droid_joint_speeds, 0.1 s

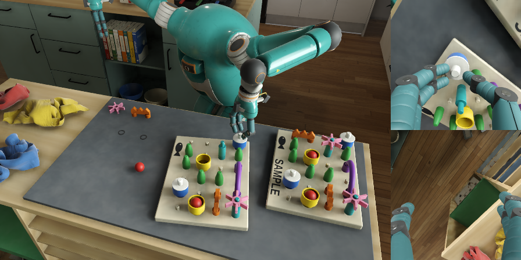R joints 141 111 -81 117 119 -111 -30, 364 -377 1057, 0 1 -100, 32 95 1, 126, tips 0 -75 146, 12 74 147, -12 74 147. L joints 85 132 -58 117 123 -82 -94, 339 462 957, 0 -9 -100, 27 96 -9, 20, tips 0 19 145, 12 -18 147, -12 -18 147. Torso joints 370. Base. Camera 983 977 1661, -50 -57 -65, -75 67 -2

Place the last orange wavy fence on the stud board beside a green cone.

[0.00, -0.01, 0.00, 0.00, 0.00, 0.00, 0.00, 0.00, 0.000, 0.000, 0.000, 0.000, 0.000, 0.000, 0.000, 0.000, 0.000, 0.04, -0.25, 0.47, 0.03, 0.05, -0.33, 0.30, 0.84, 0.000, 0.000, 0.000, 0.000, 0.000, 0.000, 0.000, 0.000, 0.000, 0.000, 0.000, 0.000, 0.00]
